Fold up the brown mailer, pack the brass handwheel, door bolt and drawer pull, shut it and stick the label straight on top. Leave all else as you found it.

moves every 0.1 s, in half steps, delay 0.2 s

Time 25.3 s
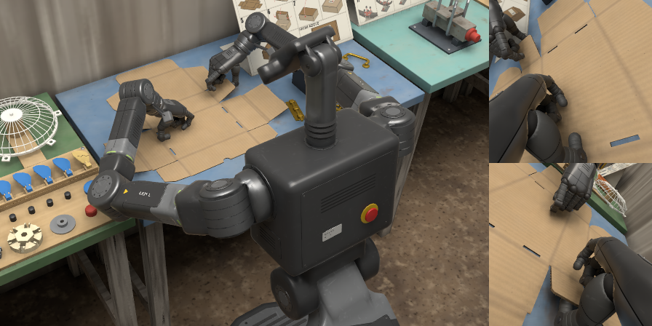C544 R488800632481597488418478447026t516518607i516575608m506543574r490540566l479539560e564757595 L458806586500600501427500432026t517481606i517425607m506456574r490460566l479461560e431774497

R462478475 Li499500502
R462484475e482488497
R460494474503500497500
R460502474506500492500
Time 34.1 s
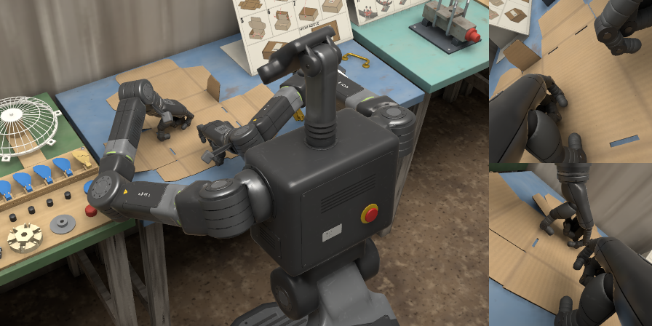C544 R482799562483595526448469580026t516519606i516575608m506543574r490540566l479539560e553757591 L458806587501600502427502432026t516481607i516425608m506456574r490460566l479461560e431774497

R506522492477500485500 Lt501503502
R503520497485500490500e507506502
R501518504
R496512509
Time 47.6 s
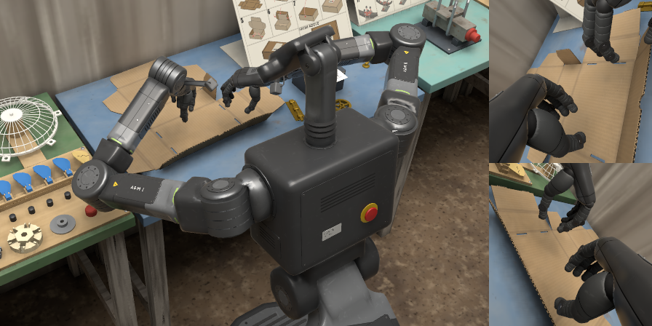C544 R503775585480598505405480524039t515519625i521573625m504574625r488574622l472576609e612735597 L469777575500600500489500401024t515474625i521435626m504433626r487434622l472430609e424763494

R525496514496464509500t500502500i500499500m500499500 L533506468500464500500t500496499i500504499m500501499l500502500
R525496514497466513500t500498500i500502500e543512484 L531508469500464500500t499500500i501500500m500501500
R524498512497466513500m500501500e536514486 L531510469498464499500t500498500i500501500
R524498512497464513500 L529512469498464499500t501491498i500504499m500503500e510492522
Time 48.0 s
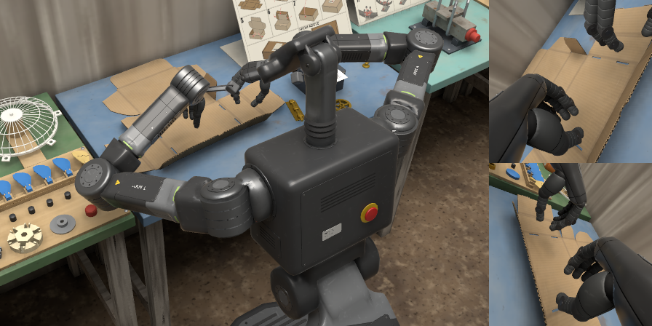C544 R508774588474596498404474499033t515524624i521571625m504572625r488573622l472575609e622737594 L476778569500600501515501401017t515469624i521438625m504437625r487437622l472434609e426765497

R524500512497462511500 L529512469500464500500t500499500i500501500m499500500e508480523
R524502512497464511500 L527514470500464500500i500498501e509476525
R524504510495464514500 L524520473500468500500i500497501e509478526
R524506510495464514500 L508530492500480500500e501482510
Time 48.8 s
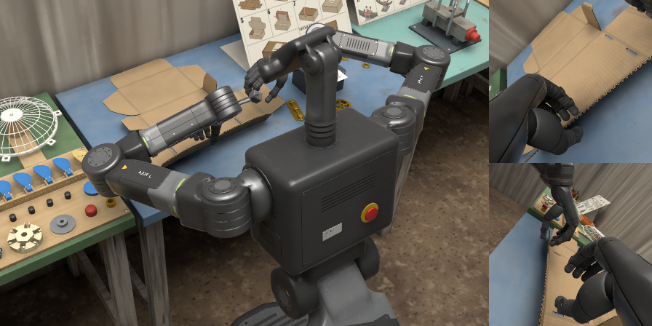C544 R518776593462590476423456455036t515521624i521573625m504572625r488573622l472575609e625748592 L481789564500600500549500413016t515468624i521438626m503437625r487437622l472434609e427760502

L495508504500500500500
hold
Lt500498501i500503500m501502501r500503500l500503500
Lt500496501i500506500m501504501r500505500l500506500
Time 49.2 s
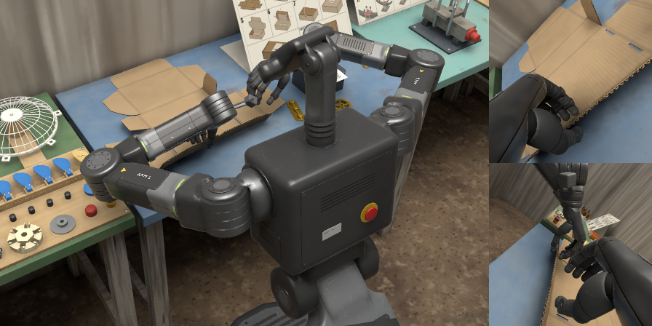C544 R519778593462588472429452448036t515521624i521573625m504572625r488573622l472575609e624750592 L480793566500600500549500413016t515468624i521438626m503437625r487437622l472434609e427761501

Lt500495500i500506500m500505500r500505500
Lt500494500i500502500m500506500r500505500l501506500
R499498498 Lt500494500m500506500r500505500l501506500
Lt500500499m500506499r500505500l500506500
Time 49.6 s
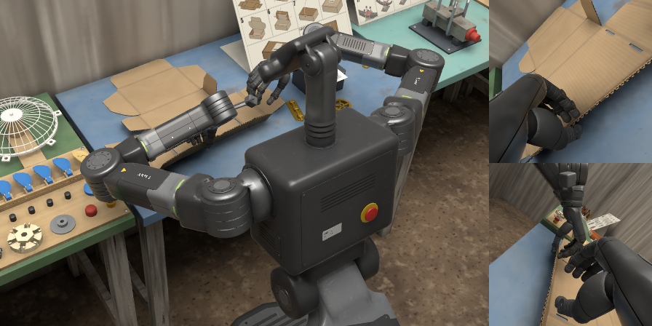C544 R519778593462588472429453448036t515521624i521573625m504572625r488573622l472575609e623750592 L480793565500600500549500413008t515465625i521442626m504442626r487442622l472440609e427761501

Lt501492497i500506498m500503498r500506500l500505500
Lt502479491i499513495m501506496
Lt504468485i499518492m501508495
Lt504468484i499520492m501510495r501506497
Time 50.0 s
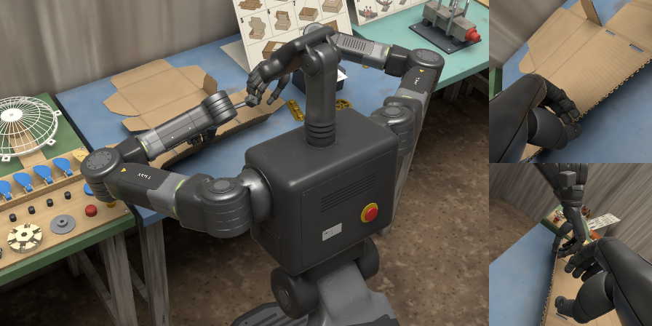C544 R519778593462588472429453448036t515521624i521573625m504572625r488573622l472575609e623750592 L480793566500600500549500413002t515461624i521443625m504444625r487449622l472448610e427761501

L501502496t503471485m500510495
L501510496i495519491
L500518500t500469484m500506497
L490516515t499469484
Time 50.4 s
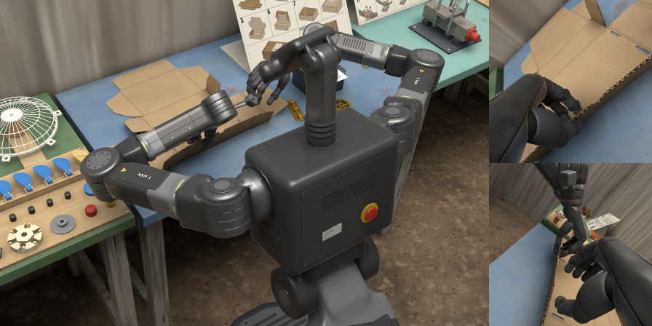C544 R519778593462588472429453448036t515521624i521573625m504572625r488573622l472575609e623750592 L479792566499600501549501413000t519460624i529446625m504448624r488451621l473448610e427761501

L479512529t500467483i491514494r501502499
L480512524
hold
Lt502471485i495517492m501507496r501505498
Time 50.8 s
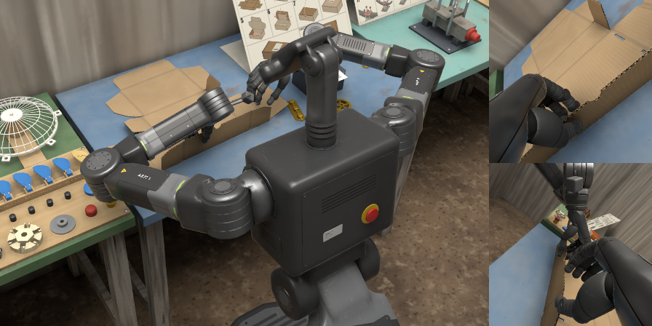C544 R519778593462588472429453448036t515521624i521573625m504572625r488573622l472575609e623750592 L477792570500600501549501413000t518458623i525446625m504448624r488450621l473448610e427761501

hold
hold
hold
R501496498
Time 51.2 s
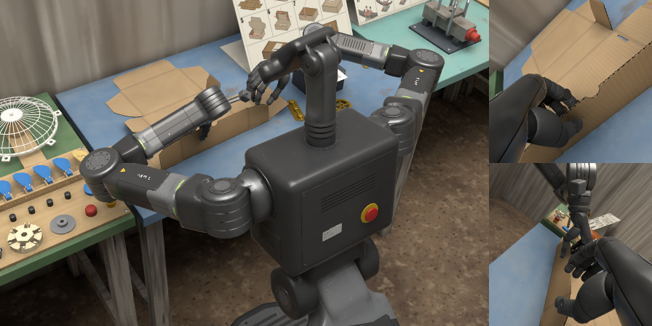C544 R519778593462588472429453448036t515521624i521573625m504572625r488573622l472575609e623750593 L476792570500600501549501413000t519459623i529446625m505448623r488450621l473448610e427761500

R501496496
hold
R499496496
hold
hold
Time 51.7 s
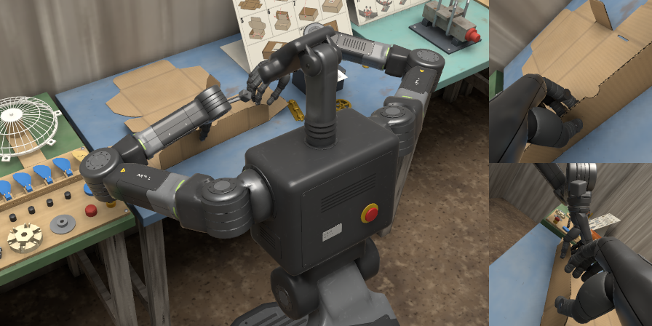C544 R519778593462588472429453448036t515521624i521573625m504572625r488573622l472575609e623750592 L476792570500600501549501413000t519458623i529446625m505448623r488449621l473448610e427761500

L509514489
L516514481t500472486r500506497l500501499
L514514482t500470484i491515493m499506497r500504498
hold
hold
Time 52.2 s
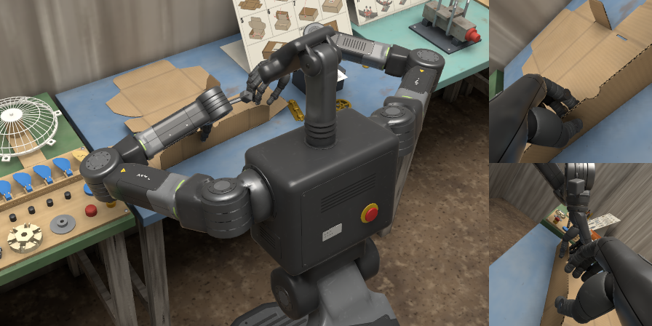C544 R519778593462588472429453448036t515521624i521573625m504572625r488573622l472575609e623750592 L477792569500600501549501413000t519459623i529446625m505448623r488450621l473448609e427761500

Lt503470484i497517492
R499502498
R504516501496500507500
R509532502490500515500 L499512496t502471485i503519492r501503499
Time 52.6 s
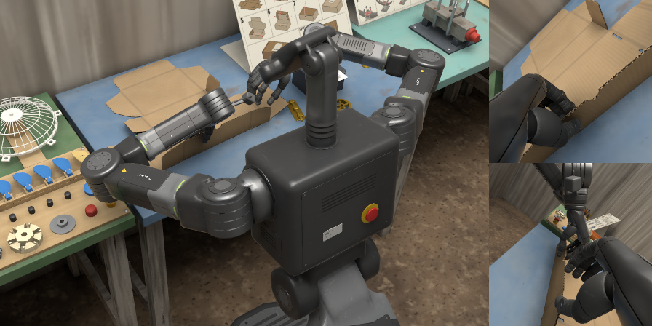C544 R520778593462588472429453448036t515521624i521573625m504572625r488573622l472575609e624750592 L478792568500600501549501413000t517458623i519445625m503447623r487449621l473449609e427761501

R511540503486500518500
R508540506486500518500
R495524520491500511500e487536497 Li499516493m501506498
R478508535e465534508
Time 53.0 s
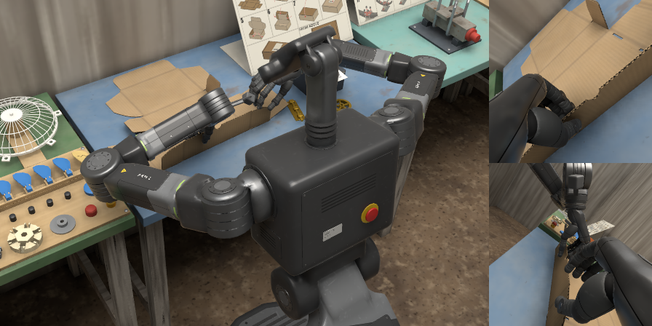C544 R521784593453581466434442452036t515521624i521573625m504573625r488573622l472575609e626757590 L478792568499600501549501413000t518458623i522446625m503447623r488449621l473449609e427761500

R465498539e452528513 Lt500470484i497514493
R458498534 Lt499470484i495512494
R452496521505500495500t499500500
R447494504509500489500t498499500 Lt499471485i498516493m501507497
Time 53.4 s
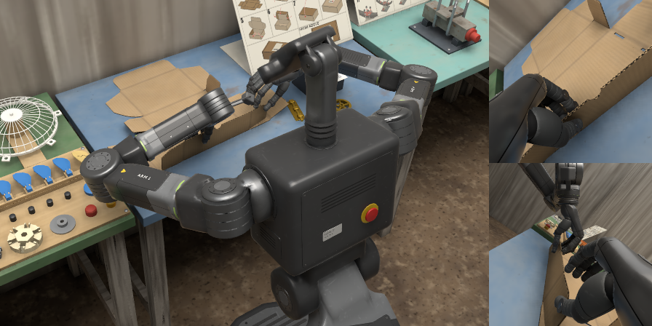C544 R517786599450579463437438454036t516522624i521573625m504572625r488573622l472575609e620762592 L478792568499600501549501413000t519458623i524446625m504448623r488449621l473449609e427761500

R447494490511500487500t498500500 Lt499473486i499519492
R451494480511500487500t498501500
R454498475506498484500 Li497517493
R455498473501494479500t499503500e446478515
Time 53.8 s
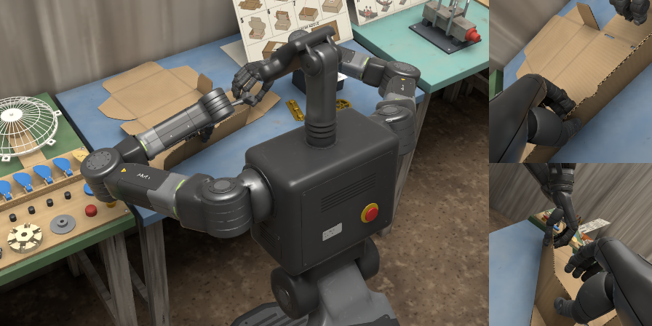C544 R506786601457584467432446450039t515519624i521573625m504573625r488573622l472575609e608761596 L478792568499600501549501413000t519457623i523444626m505447624r488450621l473449609e427761501

R462500469498492478500t500504500e445476513
R467500463496492478500t501504500e451482509 Lt498472485i499519491r500501500
R478502458493492481500e462492506
R486502458490492486500 Li498517492
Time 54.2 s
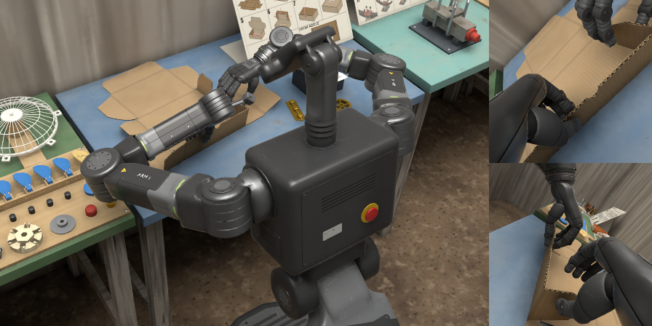C544 R499786597469589466428455447038t513519625i521573625m504573625r488573622l472575609e599757598 L478792568499600501549501413000t518457623i520444625m505447624r488451621l473449609e427761501

R497500459492496494500t502504499 Li496514494
R505500464 Lt496471485i497515493
R509500473 Lt497472485i499518492
R506500484t505502500
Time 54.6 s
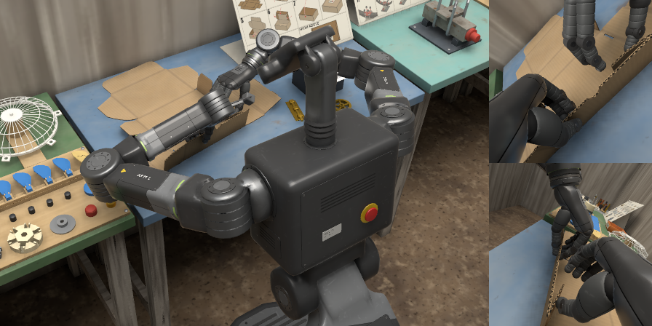C544 R496787588480590460426460446036t513522624i521573625m504573625r488573622l472575609e594756599 L478793568500600501549501413000t519457623i520444625m505447624r488451621l473449609e427761501

R498500507t506502500 Li501519491m500508496r500502499
R491498529 Li503520490
R495496541505502505500t505501500 Li502519491
R505496542511506509500t503500501 Li499515493r500502499
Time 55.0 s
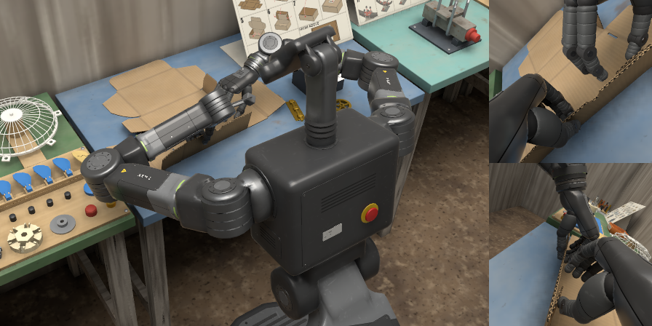C544 R496787587480589460426460446034t515523624i521573625m504573625r488573622l472575609e594757599 L478793568500600501549501413000t516458623i520445625m504447624r487450622l473449609e427761501

R519496540511508516500t501499501e532500497 Li500516493m500507497
R528496536506508521500e544506494 Li501518492r500501500
R533496530504510524500t498498500 Li499516493
R535492523504510522500 Li500518492
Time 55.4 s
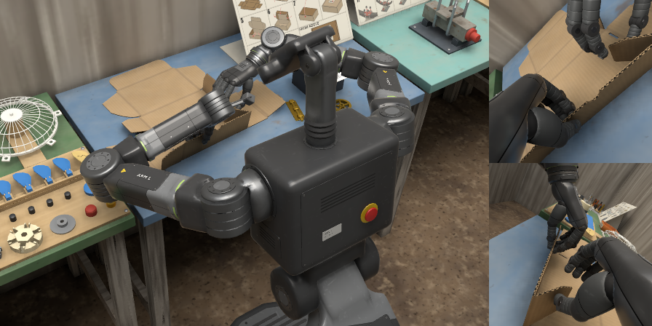C544 R497786595473590465427458446034t518523625i521573625m504573625r488573622l472575609e597757599 L478793568500600501549501413000t517458623i521445625m504447624r487450622l473449609e427761501

R524458512501506512500t498499499 L497510497i502520491
R507430504t498500500 Li499516493m501507497r500501500
R499444498t499500500
R499478496 Li500517493
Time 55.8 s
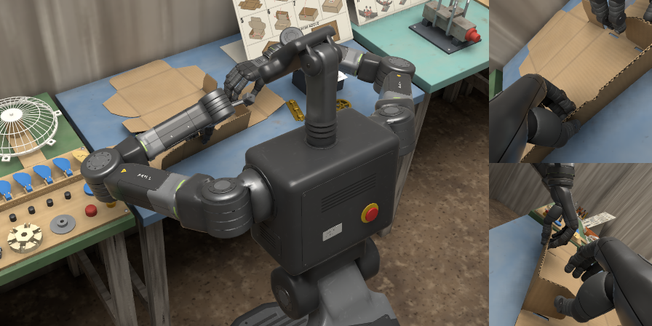C544 R504783600459586470430449450036t516521624i521573625m504572625r488573622l472575609e607759597 L478793568500600501549501413000t516458623i521445625m503447624r487449622l473449609e427761501

Li500518492m501507496r500499500
hold
hold
R498498499 Lt501472485i502520490m500508496r500503499
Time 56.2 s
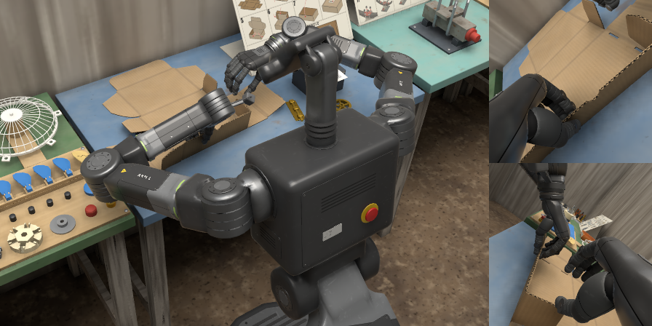C544 R504776600459586470430449450036t515521624i521573625m504573625r488573622l472575609e607756597 L478793568500600501549501413000t516458623i520445625m504447624r487449622l473449609e427761501

hold
R499490498 L499506496t500485494i500511496m500504498r500501499
R499476498 L501498498t498499500i494501500m500499501r500499500
R500472494499506498500t500505500i500496500m500496500r500495500l500495500e509480502 L501494498t498500500i495499500r500498501l500499500
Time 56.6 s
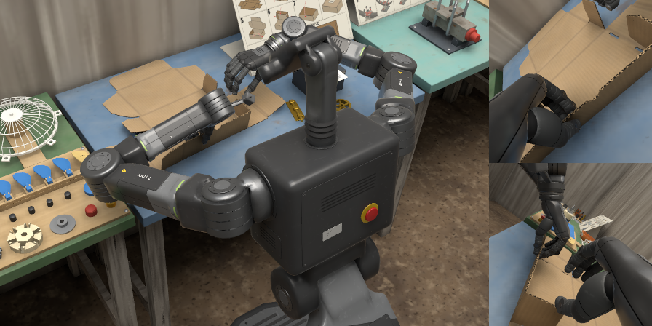C544 R503776600459586469430449450036t515521624i521573625m504573625r488573622l472575609e607756597 L478793568500600501549501413000t517458623i523445625m503447623r486449622l473449609e427761500

R498484484500520492500 Lt498501500i498499500m500498500r500497500l500498500
R495494474501532487500t500505500i500496500m500496500r500495500l500495500 L502474493t499498499i499500499m501500499r500499500l500499500
R496498472500536485500t500503499i500499500m500499500 L506432490t499499499i499500499m501499499r500499500l500499500e497458513
R497498474498534486500t501511497i500495499m500497499 L503420489504508499500t500507499i499494499m501493500r500492500l500494500e488444503
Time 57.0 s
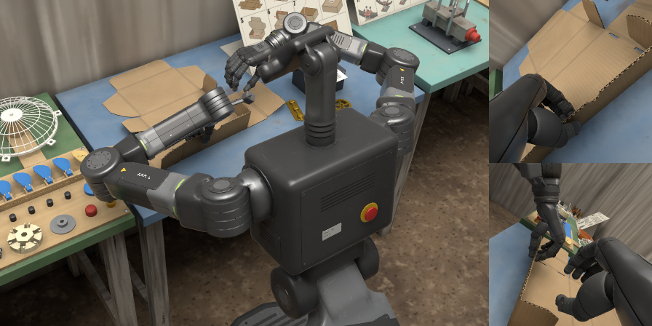C544 R503772599459587472426451454030t515525624i521570625m504569625r488569622l472571609e609753597 L478792568500600500549500413001t516460624i517443625m503445624r486447622l473448609e427761501

R497500474498534486500t500501500i500500501m500500501 L495442491508522498500t500516500i500487500m500491500r501486500l500482501e477462475
R495502474500534485500t500506499i500497500m500498500 L489472491512532497500t500519501i502486501m500489501r501483500l499484501e472490450
R495502474500534485500t499495501i500500501m500499500 L485480490514534498500t500513501m500490501r501489499l500487500
R497502474500534485500m500499500 L484484486514534498500t500505501i503496501m500493501r500494499l500493500
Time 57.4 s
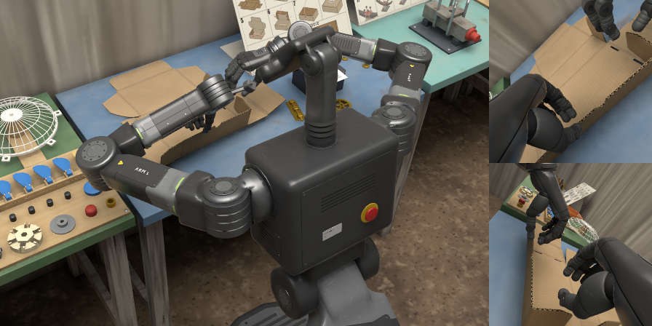C544 R503773594463591481412459475019t516532623i521566625m504567625r488567622l472569609e616747596 L479780566500600502543502410014t515467623i516437624m504438624r487439622l472440609e425753500

R499506473498534486500i500501500 L486488485514534496500i503499500
R498504476498536486500t500498501 L485488483514534496500r500499500l500498500
R498506476498534486500 L483490484512534497500
R498506476500534485500e479472506 L485492481512534497500
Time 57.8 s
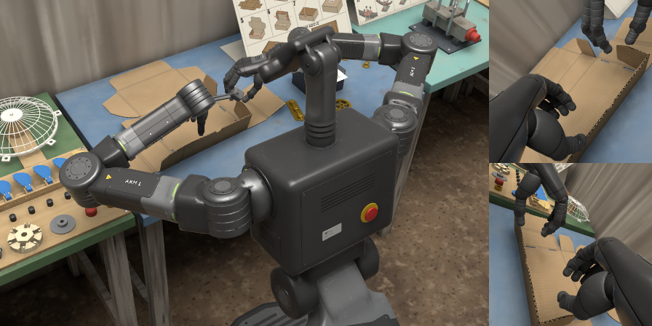C544 R502774590469594489405469498023t515528624i521566626m504566625r488567622l472569609e617739596 L476776565504599512519511402036t515479624i520428626m504428625r487427621l472426610e419753487

R498508478500536485500e473474507 L485494481514534496500
R498506478500536485500 L485492481514534496500
R498508478498534486500 L484494479514534496500
R499508480498534486500 L484496479514536498500
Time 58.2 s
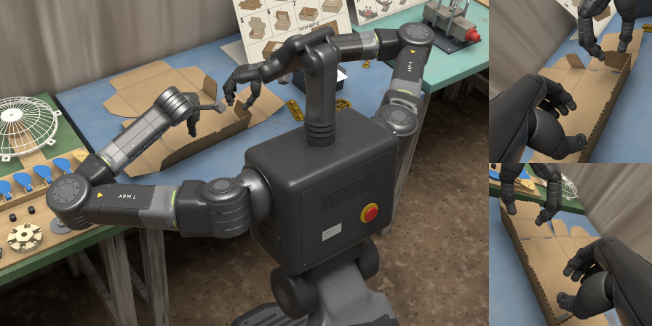C544 R502776585477597495405479523024t515527625i521566625m504566625r488567622l472569609e613733597 L472775561510598519494519402036t515479625i521428625m504428625r487427621l472425609e415755472

R501508479500536485500 L484498479512536499500
R501508479500536485500 L484498479512534497500
R501510479498534484500 L483500478514534496500
R499512482500534484500 L485502477514534498500
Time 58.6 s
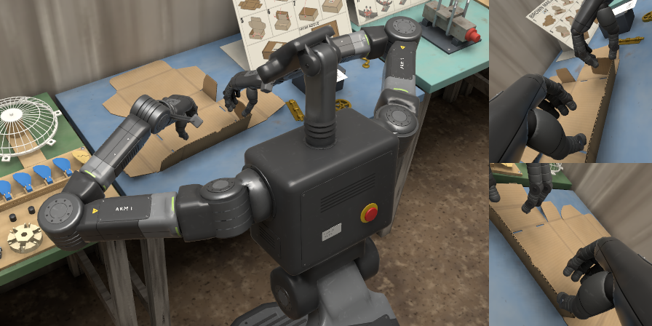C544 R502778581487599499412489546024t515527625i521566625m504566625r488567622l472569609e604730599 L469774558517595524470529409036t515479625i521428625m504428625r487427621l472425609e414755459

R501510481500534485500e431476498 L486502479514534498500
R499518490501528489500e446486498 L486504479514536496500
R493534504500514494500 L486508479512536497500
R489548513 L488512480512534499500
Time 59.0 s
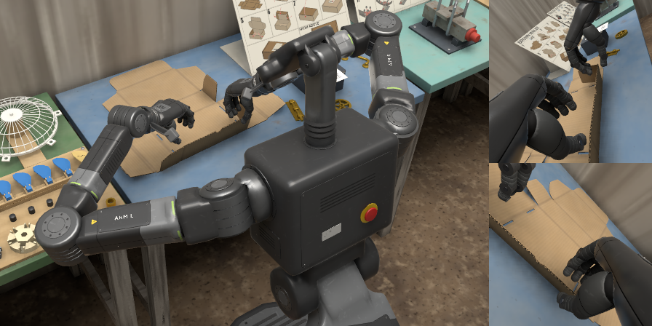C544 R502780577497600500426498567024t515527625i521566625m504566625r488567622l472569609e591727600 L466774554526592528450538422036t515479625i521428625m504428625r487427621l472425609e414756451

R490552517 L493516483514534498500
R493538512 L496512486512528499500
R497518505
L501498498500504500500
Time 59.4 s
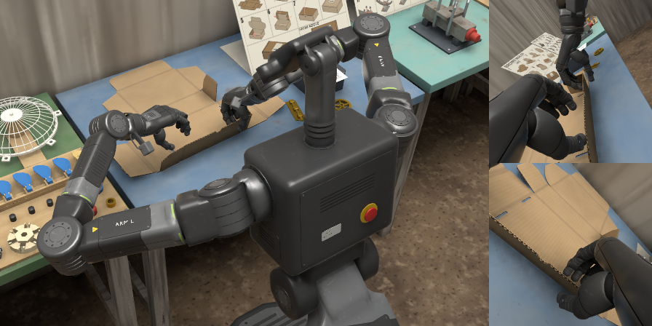C544 R500789580500600500430500572024t515527625i521566625m504566625r488567622l472569609e586731600 L463777550535589529434546441036t515479625i521428625m504428625r487427621l472425609e416760449

hold
Rt500506500i500495500m500495500r500494500l500495500
R502498499
Rt500505500i500494500m500495500r500494500l500495500
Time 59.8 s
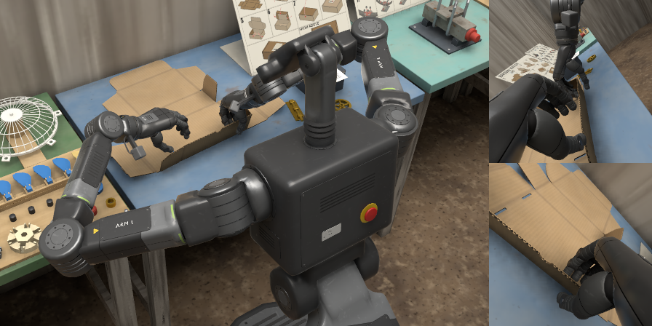C544 R499792580500600500430500571023t515528625i521566625m504566625r488567622l472569609e586732601 L463778549538588529430547446036t515479625i521428625m504428625r487427621l472425609e416762450

Rt500505500i500494500m500495500r500494500l500495500
Rt500505500i500494500m500495500r500494500l500495500
Rt500505500i500494500m500495500r500494500l500495500
Rt500505500i500493500m500495500r500494500l500495500
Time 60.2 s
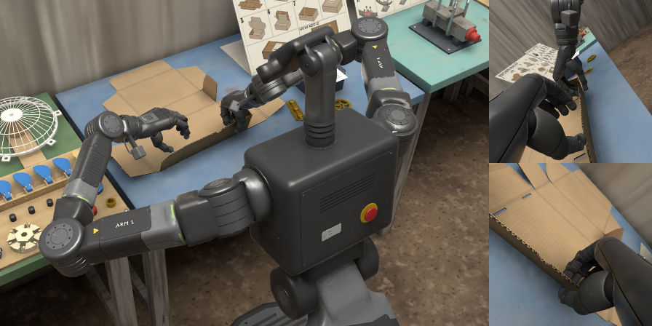C544 R499792580500600500430500571011t515534625i521560626m504560625r488559622l472562609e586732601 L463778549538588528430547446036t515479625i521428625m504428625r487427621l472425609e416762450

Rt500502500i500498500m500495500l500495500
Rt501507497i500494497m500499499r500495499l501493500
Rt502521491i499487494m500496497
Rt504533484i498482491m500493496
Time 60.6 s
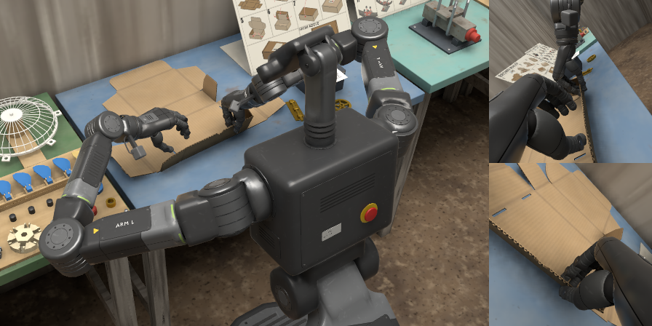C544 R499792580500600500430500571003t515537625i521556627m504554626r488552622l472556609e586732601 L463778549538588529430547446036t515479625i521428625m504428625r487427621l472425609e416762450

Rt504533483i498480490m501492496r501496498
R502504499r501495497
R502512499i502480491
R497516505
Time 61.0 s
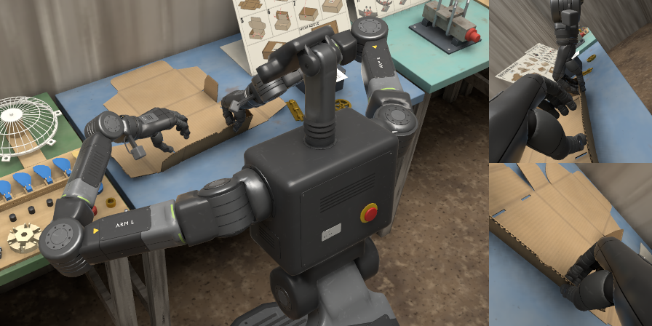C544 R499792580500600500430500571000t515541624i517554625m504553625r488550622l473550609e586732601 L463778549538588529430547446036t515479625i521428625m504428625r487427621l472425609e416762450

R486516516r500497499
R485516521 L501500502
R491516513 Le498494501
hold
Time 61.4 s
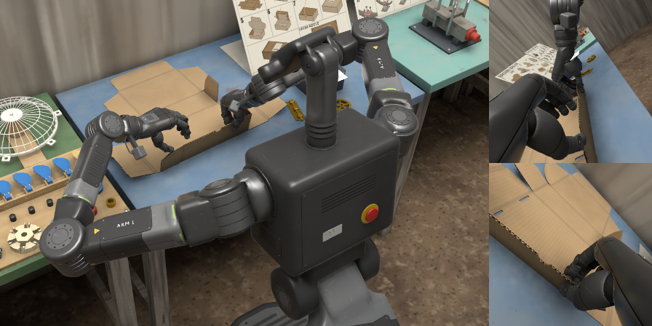C544 R498792582499600501430499571000t516541624i521553625m505552624r488549621l473550609e586733601 L463777548537588529430547446036t515479625i521428625m504428625r487427621l472425609e416762450

hold
hold
hold
hold
L501498502
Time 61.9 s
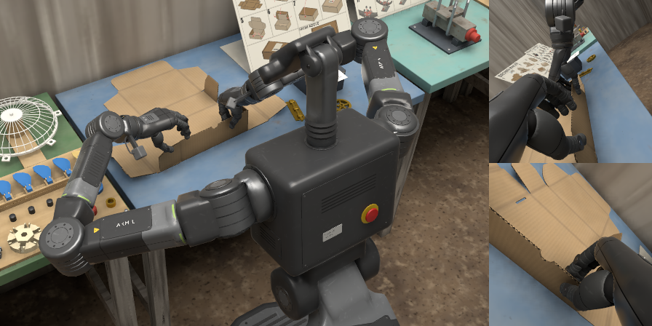C544 R497792584500600501430499571000t516541623i521553626m505552624r487550621l473550609e585733601 L463778549537588529430547446036t515479625i521428625m504428625r487427621l472425609e416761450

hold
hold
R503518497
R504518493
R506518492
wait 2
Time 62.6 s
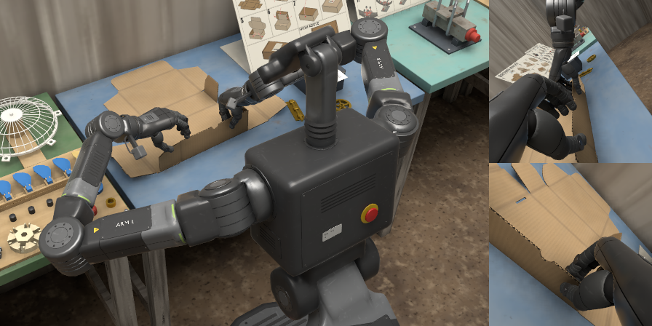C544 R497792583499600501430499571000t516542623i521554626m505553624r487550621l473550609e585733601 L463778549537588529430547446036t515479625i521428625m504428625r487427621l472425609e416761450

hold
L494516500507502494500
L485534498513502486500
L482542497516502481500
L482538501514502482500
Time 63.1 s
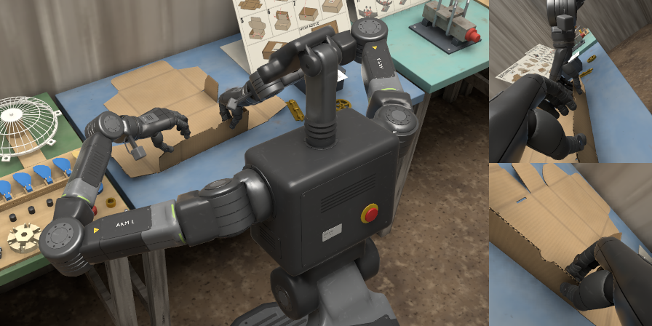C544 R497792583499600501430499571000t516542623i521554626m505553624r487550621l473550609e585733601 L463779549539587530431549447036t515479625i521428625m504428625r487427621l472425609e416762449

L476524517508502490500
L470510533503502495500
L471500545
L476498550499500502500e496504553
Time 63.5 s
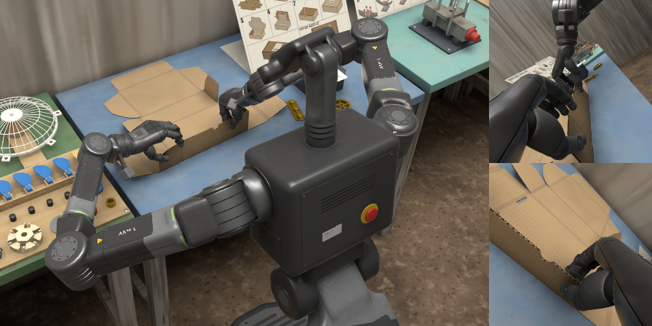C544 R497792583499600501430499571000t516542623i521554626m505553624r487550621l473550609e586733601 L458786550549579537437561453036t515479625i521428625m504428625r487427621l472425609e419769448

Re496502501 L493498552496500507500e494494554
R503518495 L508496552492498510500t498500500
L521496548491498513500
L530498542489500513500t498499499
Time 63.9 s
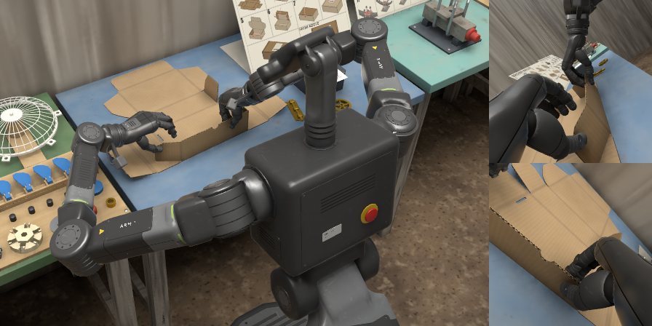C544 R497792583499600501430499571000t516542623i521554626m505553624r487550622l473550609e585732601 L454786561548580535435559452036t517479625i521428625m504428625r487427621l472425609e418770461

L535498538484504511500t498498499
L537498536479508506500
L539500529478508504500
L541500520478508502500t500497500
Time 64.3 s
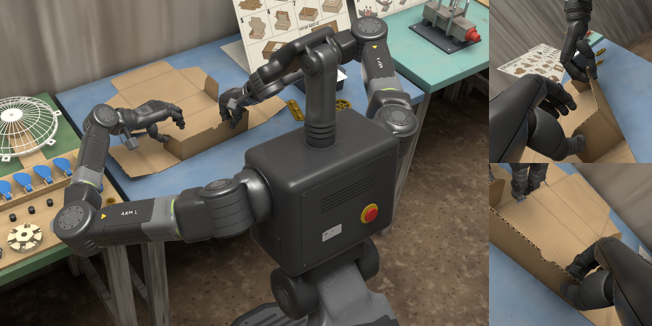C544 R497792583499600501430499571000t516542623i521554626m505553624r487550621l473550609e585732601 L459787569542586528430550449037t514480624i521428625m504428625r487427621l472425609e418769470

L544500509481508497500
L544498500486508494500t501497500
L539498491
L534498487t502497500e498496494
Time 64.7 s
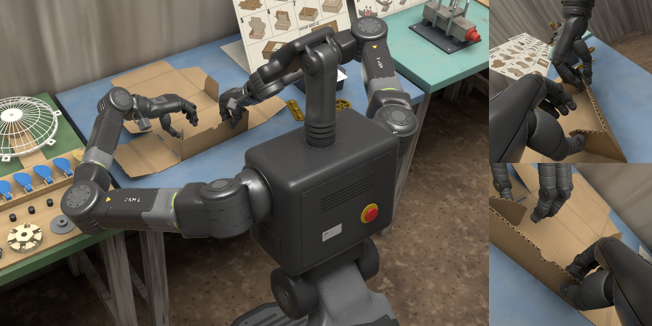C544 R497792583499600501430499571000t516542623i521554626m505553624r487550621l473550609e585732601 L469787572543590509427541446036t514479624i521428625m504428625r487427621l472425609e421767483

L523500485
L512498491499500498500t502498500
L490500503
L471500516500500500500
